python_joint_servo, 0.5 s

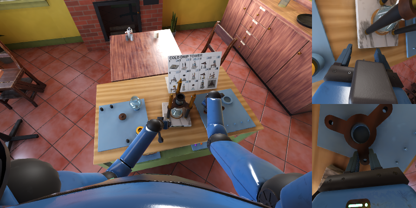R joints 10 27 56 -9 -69 -144, 622 -348 65, 20 -18 -96, -70 -72 -1, 31. L joints -32 0 91 -1 -58 28, 487 -31 86, 47 -27 -84, -13 -96 23, 69. Torso joints 784. Base. Head 3 57. Camera 102 2 917, 54 3 -84, 5 -100 0
right.servo_j([0.181, 0.463, 0.974, -0.154, -1.210, -2.511])
right.gripper.move(0.031)
left.servo_j([-0.556, -0.006, 1.594, -0.024, -1.013, 0.491])
left.gripper.move(0.069)
torso.move(0.784)
base.move(0.000, 0.000, 0.000)
head.move(0.051, 0.996)

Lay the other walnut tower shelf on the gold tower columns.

right.servo_j([0.174, 0.308, 1.445, -0.167, -1.308, -2.513])
right.gripper.move(0.000)
left.servo_j([-0.426, -0.225, 1.893, -0.018, -0.908, 0.486])
head.move(0.049, 0.996)
